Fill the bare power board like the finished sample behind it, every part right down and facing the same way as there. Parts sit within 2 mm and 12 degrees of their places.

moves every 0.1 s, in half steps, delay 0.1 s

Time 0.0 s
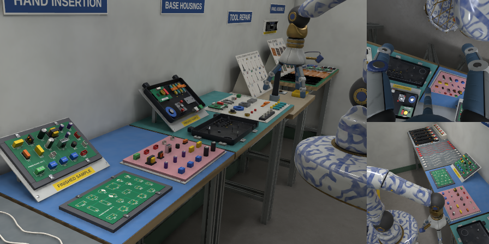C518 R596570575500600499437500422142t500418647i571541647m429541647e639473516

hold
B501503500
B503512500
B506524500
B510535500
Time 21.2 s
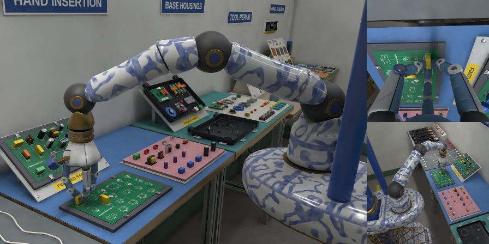C518 R441622457500600499451501587009t500488646i512507647m490506647e515527465

hold
hold
hold
R500502500
R500504500t500503499i496497498m501499500
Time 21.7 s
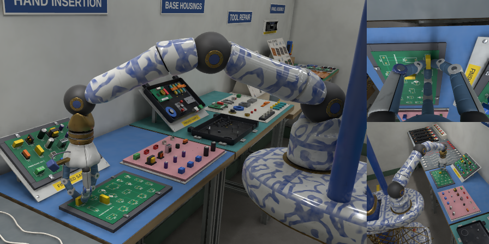C518 R441622457500600499451501587009t500488646i512507647m490506647e515527465

Rt500501500i499499499m500499500
Rt500499500i501500500m499500500
Rt500499500i501501500m499501500
Rt500498500i502501500m498501500
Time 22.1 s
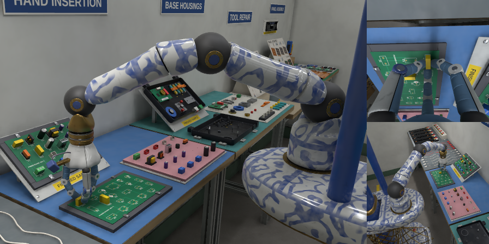C518 R441622457500600499451501587011t500487647i513508647m489506647e515528465

Rt500497500i503501500m498502500
Rm498502500
Rm498501500
Ri500500499
hold
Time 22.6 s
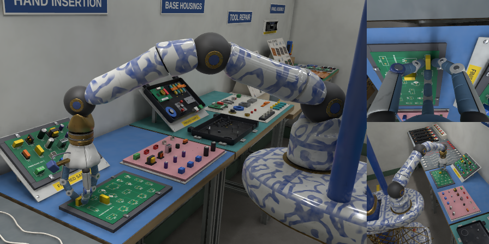C518 R441623457500600499451501587017t500484647i515508647m486508647e515528464

hold
R500488500
R500474502
R505462512
R511462530
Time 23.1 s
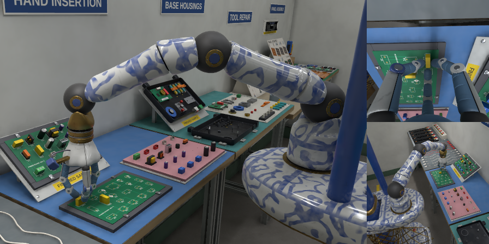C518 R441619457500600499451501587017t500484647i515508646m486508647e516525465

R524474557
R536490583
R544498602
R551500618
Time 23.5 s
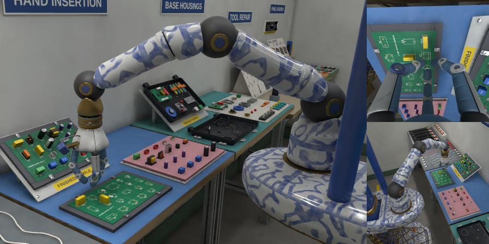C518 R446615471500600499451501587017t500484647i515508646m486508647e520515472

R553500624
R553500624
R553500622
R553498622
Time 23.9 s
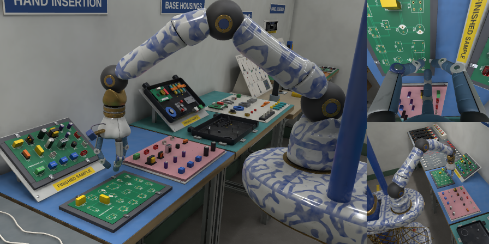C518 R457615497500600498451501587017t500484647i515508646m486508647e525507485

R553500622
R553500624
R553500624
R553498622
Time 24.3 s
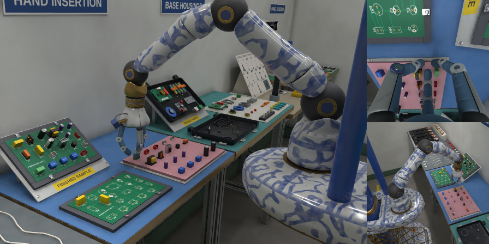C518 R468615523500600498451501587017t500484647i515508646m486508647e529504498

R553500622e514504555
R553500622
R553502620502498498500
R549506612
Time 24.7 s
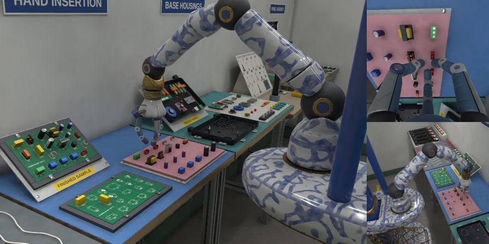C518 R479615549500600498451501587017t500484647i515508646m486508647e532505511

R538516588
R527520563
R515518533
R507512514
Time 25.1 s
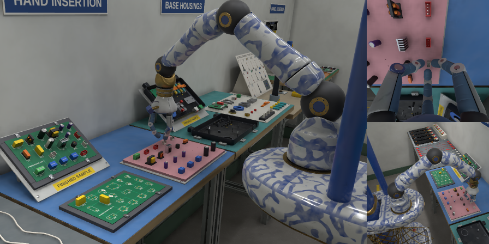C518 R486618566500600499451501587017t500484647i515508646m486508647e534510520

R500506504
hold
R500500500
hold
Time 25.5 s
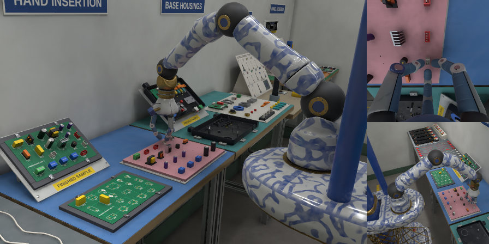C518 R486620567500600499451501587017t500484647i515508646m486508647e533510520

R500502498
R500510500
R500516500t500503500i498499501m503499500
R500516500t500505500i496498501m505497500
R500512500t500505500i496498500m505497500
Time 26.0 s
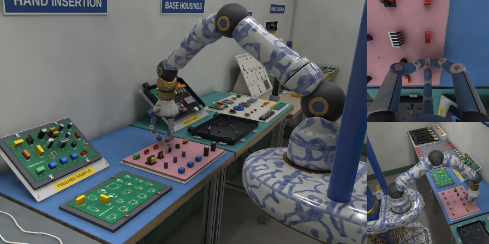C518 R486622567500600499451501587015t500485647i514508647m487507647e533512520

R500508500t500506500i495497500m505497500
Rt500502499i497498498m503499498
Rt500504498i495496497m504498497
Rt500504497
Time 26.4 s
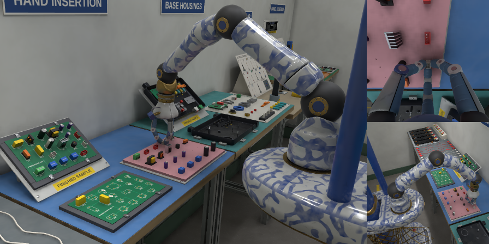C518 R486623567500600499451501587009t500488648i512507647m490505647e532512521

hold
hold
R500492500
R500484498500498500500
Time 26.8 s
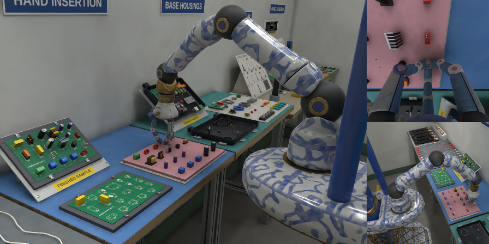C518 R486623567500600499451501587008t500488647i512507647m491505646e533512521

R499470486500492500500
R499460468500482500500
R495460438500464500500
R490468408500448500500
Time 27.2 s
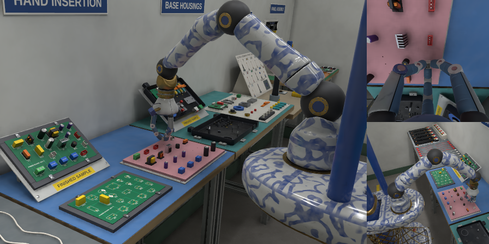C518 R486617562500600500443500582008t500488647i512507647m491505646e535505516

R487480382500434500500
R486492368498426498500
R486500364498422498500
R486500362498420500500
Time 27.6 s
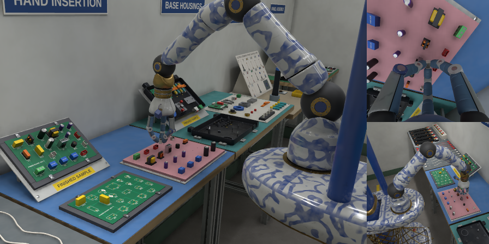C518 R484613537500600499411501545008t500488647i512507647m491505646e538497506

R486498362500420500500i496495497m502499499
R486500362500420500500
R486506366498424498500
R487512376498430498500
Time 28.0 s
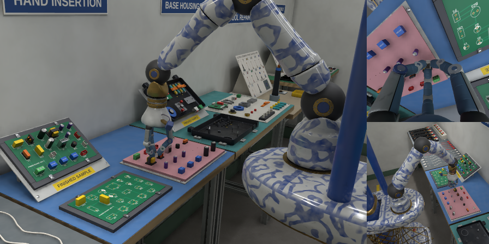C518 R481613508500600500401500488008t500488647i512507647m491505646e539494497

R490524400498442500500
R493532428500458500500
R496528460500478500500
R499518484498492500500
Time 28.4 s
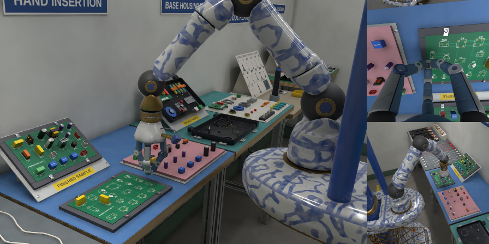C518 R479619489501600500413500451008t500488647i512507647m491505646e535497492

hold
R500502500
R500500500500500500500
hold
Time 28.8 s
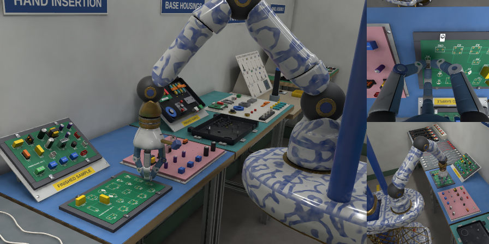C518 R479620488500600499413500450008t500488647i512507647m491505646e534497492

hold
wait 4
R500504502
R500510502
R500512502
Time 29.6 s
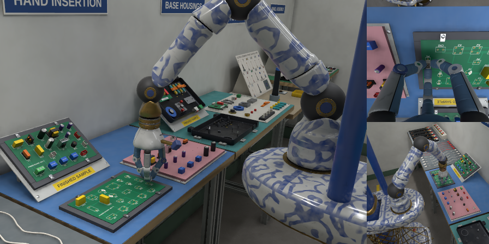C518 R479621488500600499413500450008t500488647i512507647m491505646e533498492

R500510500
R500506500
hold
hold
